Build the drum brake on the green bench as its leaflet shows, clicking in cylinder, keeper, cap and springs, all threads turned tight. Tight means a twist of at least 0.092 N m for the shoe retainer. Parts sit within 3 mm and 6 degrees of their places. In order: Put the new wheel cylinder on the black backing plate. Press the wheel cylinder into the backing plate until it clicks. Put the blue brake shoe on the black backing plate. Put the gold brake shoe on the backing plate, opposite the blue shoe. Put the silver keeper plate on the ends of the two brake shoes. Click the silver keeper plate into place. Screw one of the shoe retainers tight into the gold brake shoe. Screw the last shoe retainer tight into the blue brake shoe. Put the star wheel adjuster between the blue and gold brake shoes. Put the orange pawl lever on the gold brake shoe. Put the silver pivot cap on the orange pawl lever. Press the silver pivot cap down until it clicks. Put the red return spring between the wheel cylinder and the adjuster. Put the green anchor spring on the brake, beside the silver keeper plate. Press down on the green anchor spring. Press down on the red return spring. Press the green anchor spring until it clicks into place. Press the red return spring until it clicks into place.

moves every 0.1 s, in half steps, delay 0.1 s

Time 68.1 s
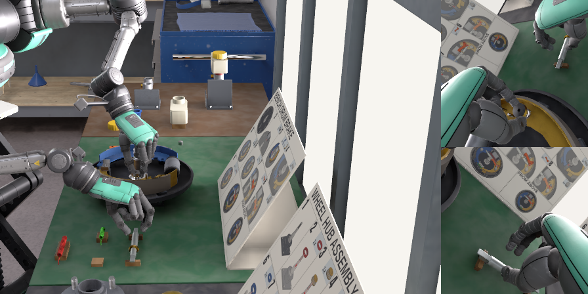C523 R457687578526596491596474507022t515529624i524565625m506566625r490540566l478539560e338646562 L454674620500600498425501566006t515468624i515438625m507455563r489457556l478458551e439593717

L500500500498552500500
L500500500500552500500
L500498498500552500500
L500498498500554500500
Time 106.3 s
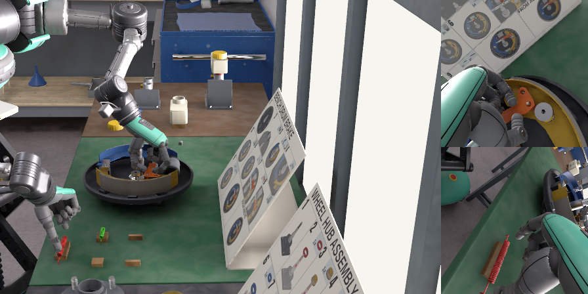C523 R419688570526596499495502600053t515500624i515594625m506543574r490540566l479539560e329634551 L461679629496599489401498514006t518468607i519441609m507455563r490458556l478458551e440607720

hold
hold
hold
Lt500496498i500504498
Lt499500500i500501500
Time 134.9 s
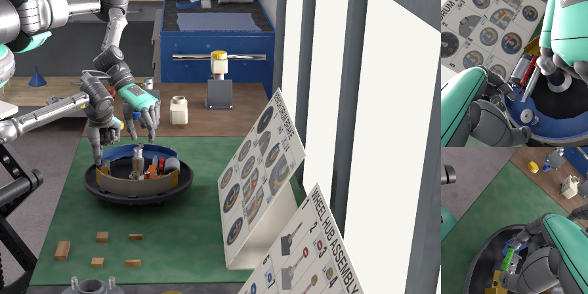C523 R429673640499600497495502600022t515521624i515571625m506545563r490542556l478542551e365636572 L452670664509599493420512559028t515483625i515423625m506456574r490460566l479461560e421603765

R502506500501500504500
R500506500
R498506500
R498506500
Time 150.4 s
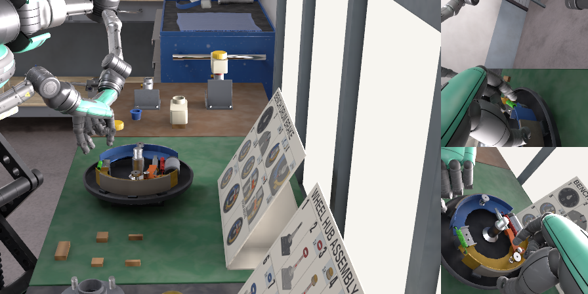C523 R433654617512599509574485565034t515513625i515581626m506543574r490540566l478539560e341634555 L425672661524589460559519578029t515483625i515423625m506456574r490460566l479461560e412605774

L523484502508456511500
L529484501507446515500
L533484502507442515500
L535486502505440515500
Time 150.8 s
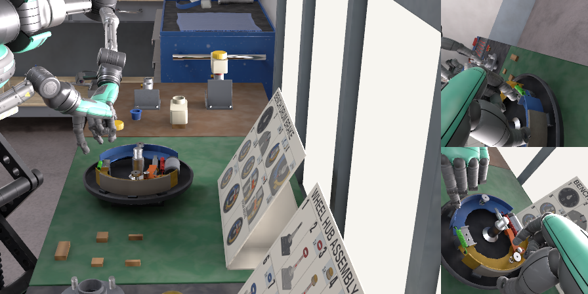C523 R433654618512599509574485565034t515513625i515581626m506543574r490540566l478539560e341634555 L430668661527592473532518593028t515483625i515423625m506456574r490460566l479461560e410604775

L535490502503440518500
L537492503501440518500
L538494505501440518500
L538496505497440517500
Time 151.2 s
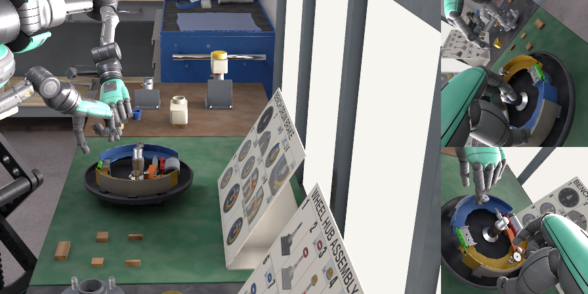C523 R433654617512599509574485565034t515513625i515581626m506543574r490540566l478539560e341634555 L437666662524596487488516598028t515483625i515423625m506456574r490460566l479461560e412604773

L538498505495440517500e519494484
L538500505495440515500
L537500503493442516500
L531506504492448514500
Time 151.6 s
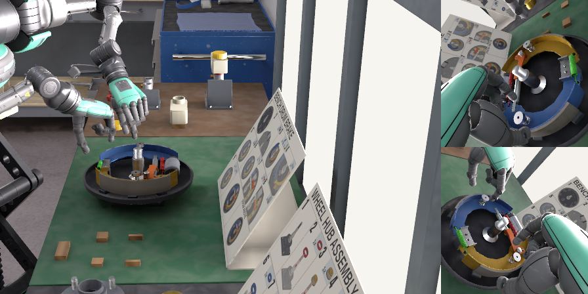C523 R433654618512599509574485565034t515513625i515581626m506543574r490540566l478539560e341634555 L445666664516599494446514583028t515483625i515423625m506456574r490460566l479461560e416603770

L525508503494456509500
L519512505495472505500
L513514502496486503500
L509510502
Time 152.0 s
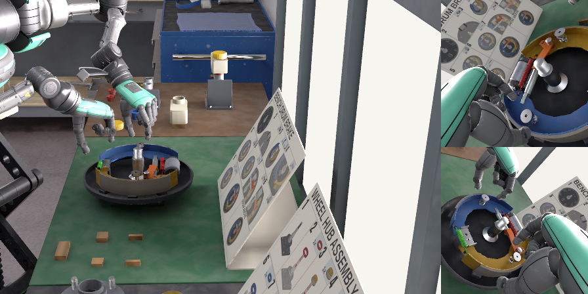C523 R433654617512599509574485565034t515513625i515581626m506543574r490540566l478539560e341634555 L451668664510599493422512562028t515483625i515423625m506456574r490460566l479461560e420604766

L502504502500498500500
hold
hold
hold
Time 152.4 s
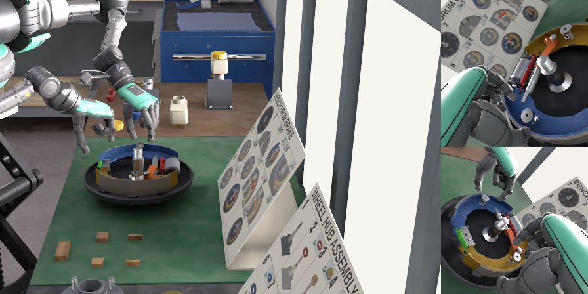C523 R433654618512599509574485565034t515513625i515581626m506543574r490540566l478539560e341634555 L452669665510599493420512559028t515483625i515423625m506456574r490460566l479461560e420604766

hold
R501506516 L500508498
R502512534 L502516498
R504520554 L502512500
R507524568
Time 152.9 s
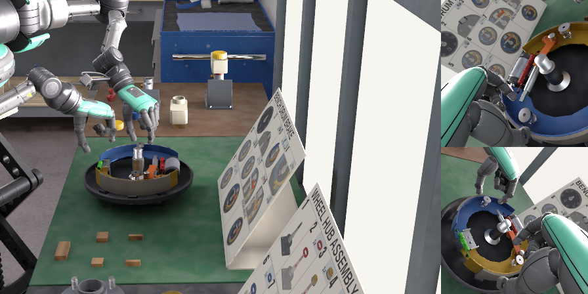C523 R433656621511599509574485565034t515513625i515581626m506543574r490540566l478539560e343635556 L452671664509599493420512559028t515483625i515423625m506456574r490460566l479461560e420605765

R507532578
R505536580e533522532
R503538571 L500500500
R505534556
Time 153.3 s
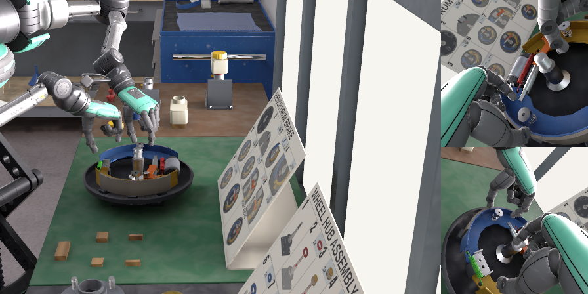C523 R435662637511599509574486565034t515513625i515581626m506543574r490540566l478539560e350640563 L452672664510599493420512559028t515483625i515423625m506456574r490460566l479461560e421605765

R503530536
R501524518
R499514506
R498504502
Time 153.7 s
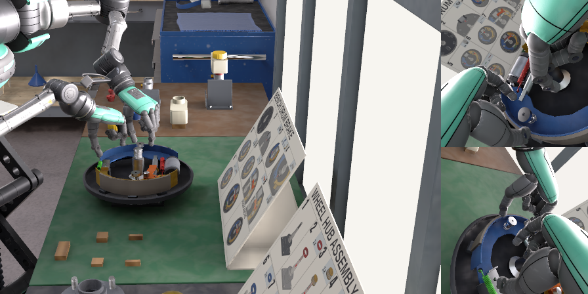C523 R436669645512599509574485565034t515513625i515581626m506543574r490540566l478539560e353643568 L452672664509599493420512559028t515483625i515423625m506456574r490460566l479461560e421605765

hold
hold
L498502500
L498504500
L498506500
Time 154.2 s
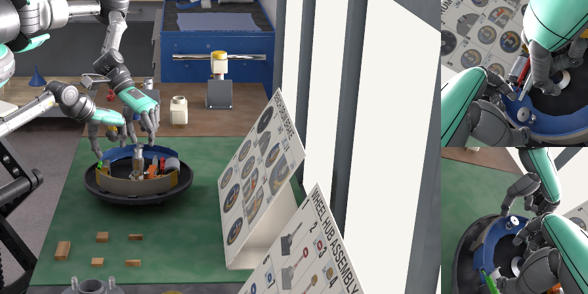C523 R436670645512599509574485565034t515513625i515581626m506543574r490540566l478539560e353644568 L452672664509599493420512559028t515483625i515423625m506456574r490460566l479461560e421605765

L498506500
L498508500
L498510498
L498514500t501501500
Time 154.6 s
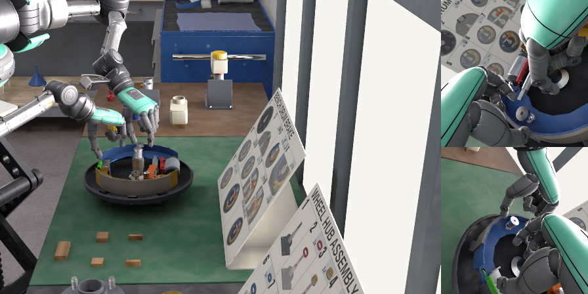C523 R435670645512599509574485565034t515513625i515581626m506543574r490540566l478539560e353644568 L452672664509599493421512560028t514482624i515423625m506456574r490460566l479461560e421605765

L500518500t502501500
Lt503502500
hold
Lt504502501
L500516502t505503502
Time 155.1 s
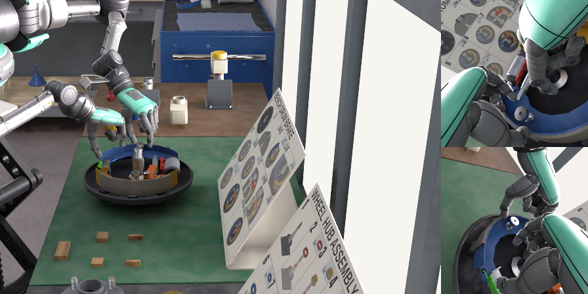C523 R435670645512599509574485565034t515513625i515581626m506543574r490540566l478539560e353644568 L451673664509599493421511560027t513482623i515423625m506456574r490460566l479461560e421605765

L500518502
L500522502t505503502
L500530502t506503501
L502534502t506504501
L503538504t507504501
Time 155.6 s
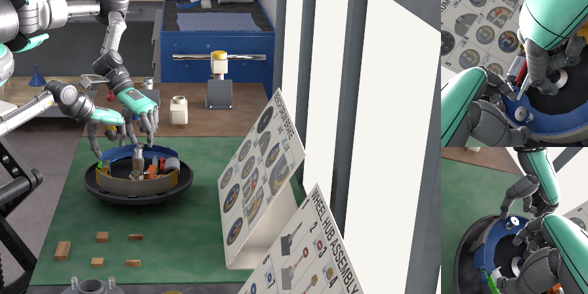C523 R435669646512599509574485565034t515513625i515581626m506543574r490540566l478539560e353644568 L451672664509599493421511560027t513481624i515423625m506456574r490460566l479461560e421605765

hold
Lt508504502
Lt508505502
hold
R506502499 L502538502498498498500t509506502
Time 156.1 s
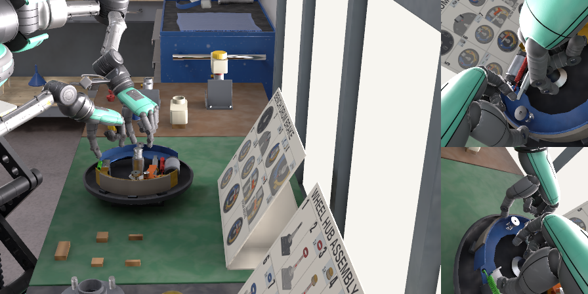C523 R435669646512599509574485565034t515513625i515581626m506543574r490540566l478539560e353644568 L451673664508599494421510560027t513481624i515423625m506456574r490460566l479461560e421605765

R508508499
R507516497 Lt509506502
R507516497
R507514497500502500500 Lt510507502
R508514499
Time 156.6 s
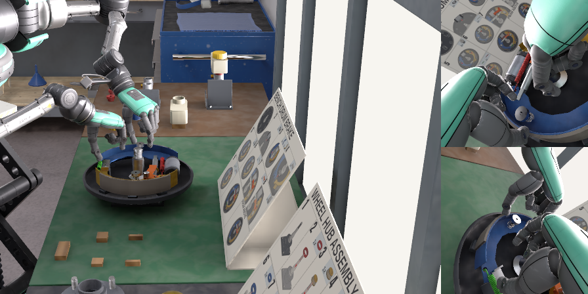C523 R435672645512599509574485565034t515513625i515581626m506543574r490540566l478539560e352645568 L452672664508599494421510560027t514482624i515423625m506456574r490460566l479461560e421605765

R506516499500500500500
R504518499 Lt511507501
R504522497
R506528497
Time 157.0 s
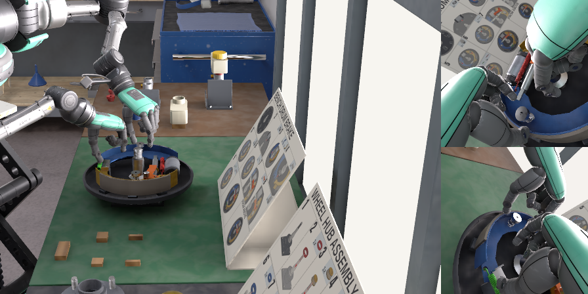C523 R436673645513599509574485565035t515512624i515581626m506543574r490540566l478539560e352645568 L452672664508599494421510560027t514482625i515423625m506456574r490460566l479461560e421605765

R506530497 L500538502
R506530497 Lt511508501
Lt512509501
Rt499500500
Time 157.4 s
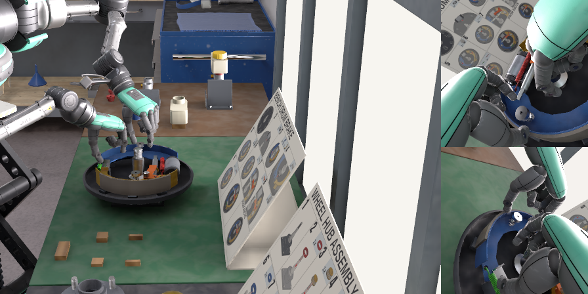C523 R436673645512599508575486565034t515513624i515581626m506543574r490540566l478539560e352645569 L451672664509599494421511560027t514481624i515423625m506456574r490460566l479461560e421605765

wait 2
R504520497t499500501 Lt512510502
R504510497
R506498499
R505486495 Lt512510501
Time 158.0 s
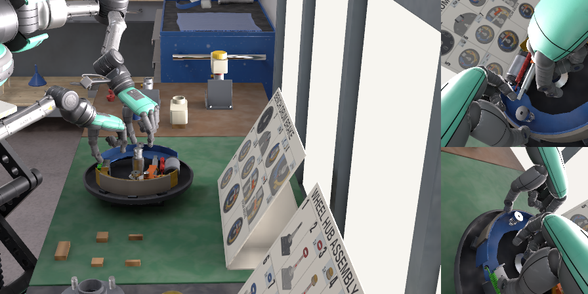C523 R436673645511599508575486565034t515513624i515581626m506543574r490540566l478539560e353645569 L452672664509599494421511560028t515482625i515423625m506456574r490460566l479461560e421605765

R501478482
R497478462t501500500
R496482438
R503486420
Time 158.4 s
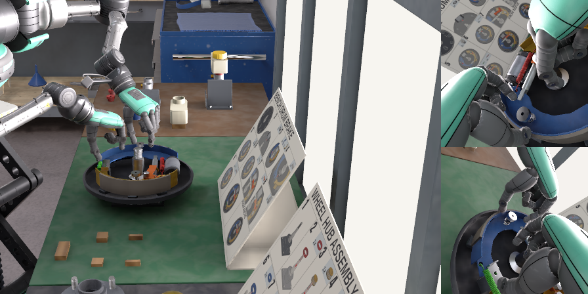C523 R435669641512599509575485565035t514512625i515581626m506543574r490540566l478539560e351643566 L452672664508599494421510560029t515483625i515423625m506456574r490460566l479461560e421605765

R531492417
R560496432
R583500476
R596506523 Lt511508500
